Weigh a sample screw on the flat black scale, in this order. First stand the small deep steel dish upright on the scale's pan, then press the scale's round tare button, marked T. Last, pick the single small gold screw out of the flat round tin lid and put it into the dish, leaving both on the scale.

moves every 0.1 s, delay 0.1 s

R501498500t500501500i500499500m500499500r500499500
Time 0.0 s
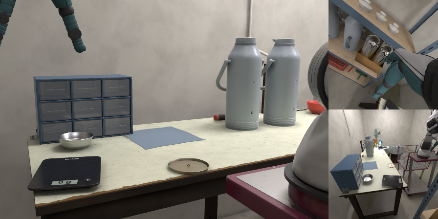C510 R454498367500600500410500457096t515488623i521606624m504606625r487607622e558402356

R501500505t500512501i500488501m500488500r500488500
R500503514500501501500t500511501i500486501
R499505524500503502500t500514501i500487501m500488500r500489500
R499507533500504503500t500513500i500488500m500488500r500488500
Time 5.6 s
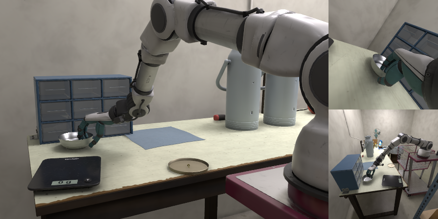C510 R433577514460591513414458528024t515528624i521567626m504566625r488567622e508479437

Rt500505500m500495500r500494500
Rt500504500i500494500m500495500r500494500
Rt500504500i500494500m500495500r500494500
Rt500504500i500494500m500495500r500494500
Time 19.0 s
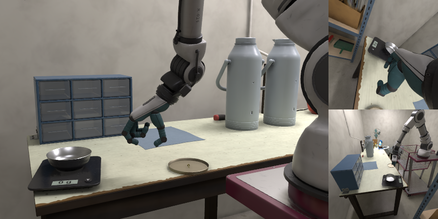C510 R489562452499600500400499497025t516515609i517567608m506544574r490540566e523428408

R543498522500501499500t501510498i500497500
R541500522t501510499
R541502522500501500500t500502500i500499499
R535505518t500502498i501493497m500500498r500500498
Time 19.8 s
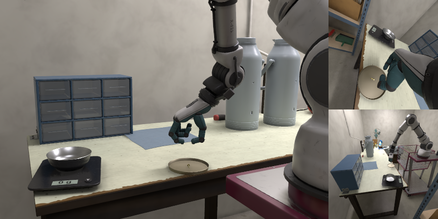C510 R518567468500600500400500500009t518529606i518563608m506543574r490540566e534434422

hold
R501499500
hold
hold
R501506498
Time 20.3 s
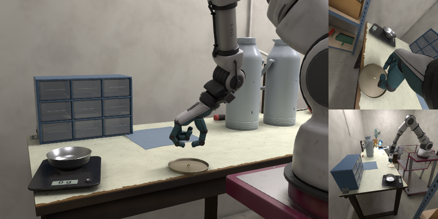C510 R518569468500600500400500500008t517531606i518563607m506543574r490540566e534436424

R501514497
R501521496
R501524496
R501523497
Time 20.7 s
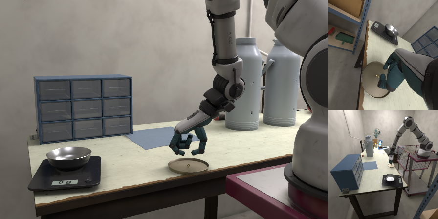C510 R518576467500600500400500500008t517531606i518563607m506543574r490540566e533440427

R501518499
R501510500
R501505500
hold
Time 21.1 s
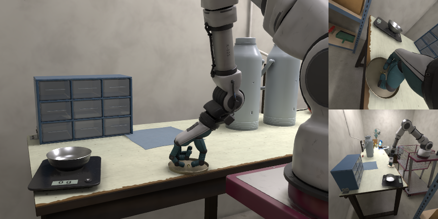C510 R518584466500600500400500500008t517531606i518563607m506543574r490540566e532446432

hold
Rt500504500i500496501
hold
Ri500496501
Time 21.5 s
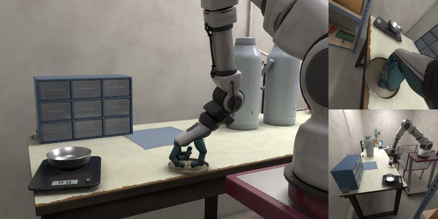C510 R518584467500600500400500500005t517532606i518561607m506543574r490540566e532446432

R502500499t500503500i500496500
Ri500496500
Ri500496500
Rt500497500i500496501
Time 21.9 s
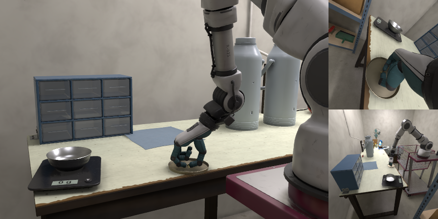C510 R518584466500600500400500500000t517536606i519557607m506543574r490540566e532446432

Ri500496501
Ri500496501
Rt500501500i500501500
Rt500504499i500499499m500500499r500500498
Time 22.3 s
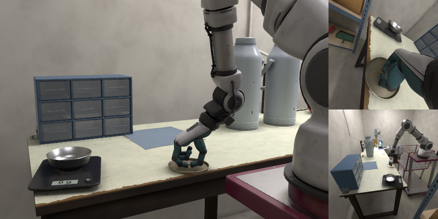C510 R518583466500600500400500500000t517533606i519553607m506543574r490540566e532446432

Rt500505499i500498499m500500497r500500497
Rr500500497
Rm500500497r500500497
Rt500503499i500498500m500500497r500500497
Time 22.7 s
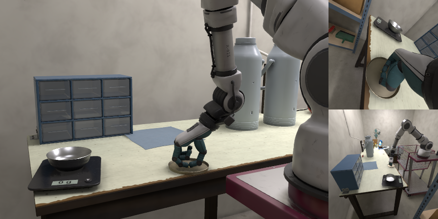C510 R518584466500600500400500500000t517537605i519552606m506543571r490540563e532446432

R501495500m500500497r500500497
R501492500m500500497r500500497
R501489499i501496498m500500497
R501486499t501503499m500500497r500501498
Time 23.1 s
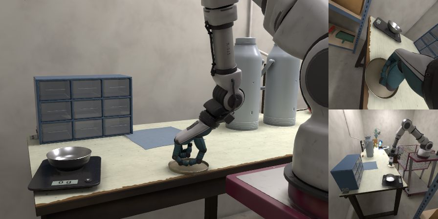C510 R518582466500600500400500500000t517538605i519552607m507543567r490540559e532445432

R501482500m500501498
R501479500r500501499
R501477499m500501499r500501499
R501478499
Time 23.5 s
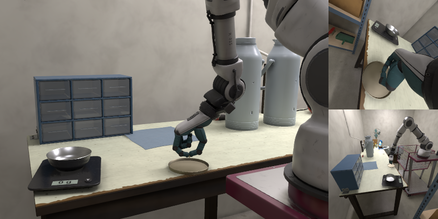C510 R518574466500600500400500500000t518538606i520551607m507544565r490541558e533440428

R501486499
R501494500
hold
hold
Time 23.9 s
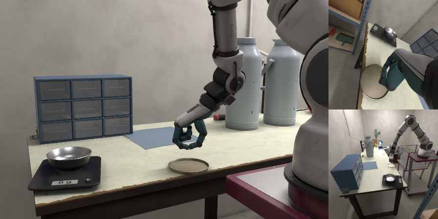C510 R518570466500600500400500500000t518538606i520551607m507545564r490542557e534436424

R494495499
R486490498
R477486496
R469484495
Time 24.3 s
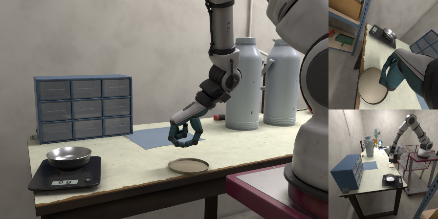C510 R514567466500600500400500500000t518538606i520551607m507545564r490542557e533435422

R459486494
R453491494
R449495493
R448497493
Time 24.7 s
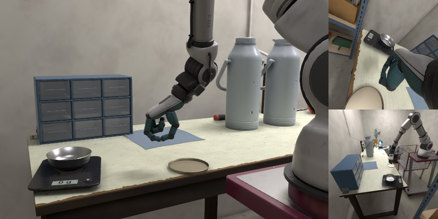C510 R495563463500600500400500500000t518538606i520551607m507545564r490542557e527432416

R449498493
R449498493
R449498493
R449498493
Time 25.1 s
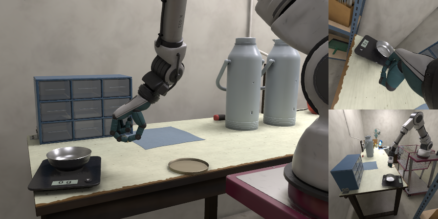C510 R472563460500600500400500500000t518538606i520551607m507545564r490542557e517434411

R449498493
R447498493
R450499494
R452502493
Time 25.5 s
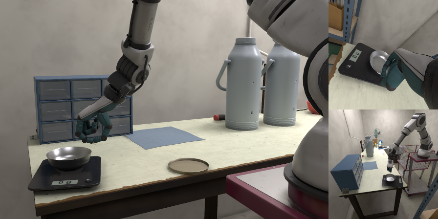C510 R448563457500600500400500500000t518538606i520551607m507545564r490542557e508438407

R466514495
R482526497
R493529499t500502500i500496497
R500523500
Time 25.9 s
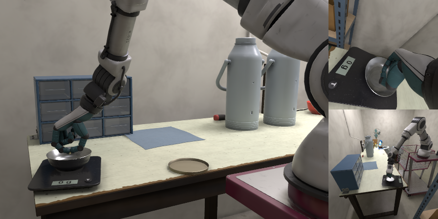C510 R435571455500600500400500500000t518538606i520551607m507545564r490542557e499446407

R502513500
R502507499
hold
R501499500
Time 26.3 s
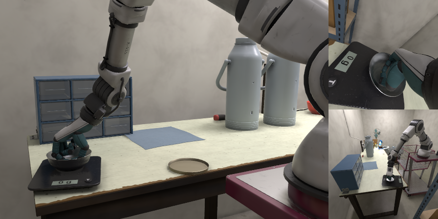C510 R435578455500600500400500500000t518537606i519551607m507545564r490542557e497451410

hold
Rt500501500i501497498m500500501r500500501
Ri500498499
Rt500501500i500499500
Rt500499500i500501500m500500499r500500499
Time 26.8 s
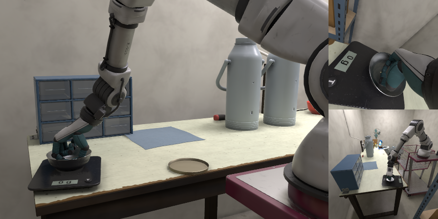C510 R435578455500600500400500500000t518537606i519551607m507545565r490542558e497451410

Rt500496500i500503500r500500499
Rt500494500i499505499
Ri499509500m500499504r500499504
Rt500498500m500500506r500499505
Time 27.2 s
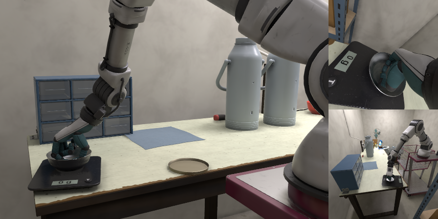C510 R435577455500600500400500500000t518534606i519554607m507545564r490542557e497451410

Rm500500506r500498506
R501497499m500500506r500499505
R501493499
R501487500r500500502
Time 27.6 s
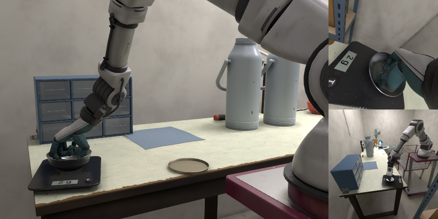C510 R435577455500600500400500500006t518532606i518561608m507544571r490540564e497451410

R501480500m500500501
R502474499t500494500i499506500
R502465499t498484502i497518501
R504460498t498483503i497517502
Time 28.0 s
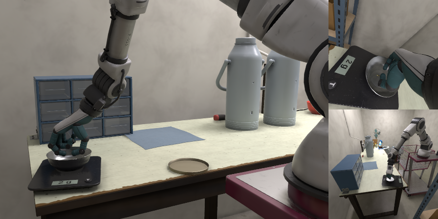C510 R435570455500600500400500500007t518531606i518563608m507544574r490540566e499446407

R508458494
R511460491
R514464490i500501500
R515470489
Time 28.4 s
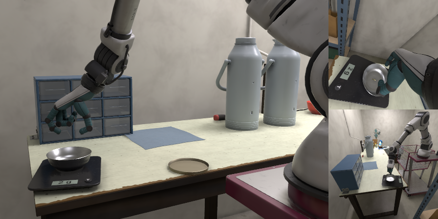C510 R438553453500600500400500500032t516515609i515580610m507544574r490540566e505435400

R512477490
R509483493
R506490496
hold
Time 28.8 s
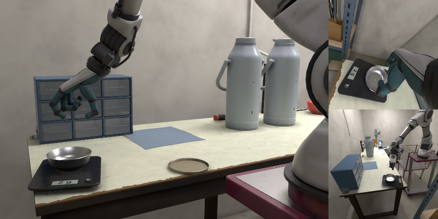C510 R443543449500600500400500500033t516514609i515580610m507544574r490540566e511428394

hold
hold
hold
hold
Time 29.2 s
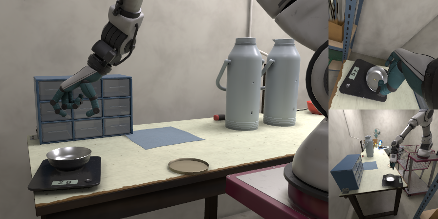C510 R443542449500600500400500500033t516514609i515580610m507544574r490540566e511427394

hold
hold
hold
hold
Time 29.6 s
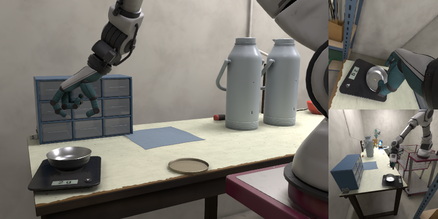C510 R443542449500600500400500500033t516514609i515580610m507544574r490540566e511427394

done
